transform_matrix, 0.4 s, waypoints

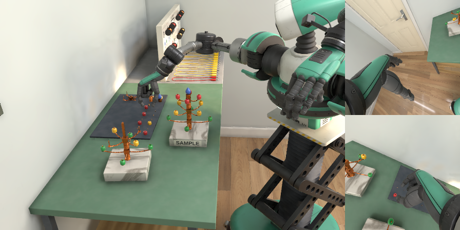R 521 -357 979, 18 19 -97, 72 -69 0, 16, tips 15 26 124, 16 69 125, 6 44 74, -10 40 65, -22 39 59. L 401 269 1187, 0 0 -100, -100 0 0, 96, tips 15 12 123, 21 -106 124, 4 -106 125, -13 -107 122, -28 -104 102. Base. Camera 995 698 1537, -43 -77 -47, -86 51 -6
right matrix: 0.666 0.723 0.181 0.521 0.699 -0.691 0.187 -0.357 0.260 0.002 -0.966 0.979; gripper: 0.016; thumb: 0.015 0.026 0.124; index: 0.016 0.069 0.125; middle: 0.006 0.044 0.074; ring: -0.010 0.040 0.065; little: -0.022 0.039 0.059
left matrix: 0.001 -1.000 0.000 0.401 -1.000 -0.001 0.000 0.269 0.000 0.000 -1.000 1.187; gripper: 0.096; thumb: 0.015 0.012 0.123; index: 0.021 -0.106 0.124; middle: 0.004 -0.106 0.125; ring: -0.013 -0.107 0.122; little: -0.028 -0.104 0.102
base: 0.000 0.000 0.000

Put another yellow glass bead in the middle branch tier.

right matrix: 0.695 0.693 0.190 0.434 0.671 -0.721 0.176 -0.478 0.259 0.005 -0.966 0.946; index: 0.016 0.068 0.125; little: -0.021 0.039 0.059
left matrix: 0.001 -1.000 0.000 0.401 -1.000 -0.001 0.001 0.269 -0.001 0.000 -1.000 1.187
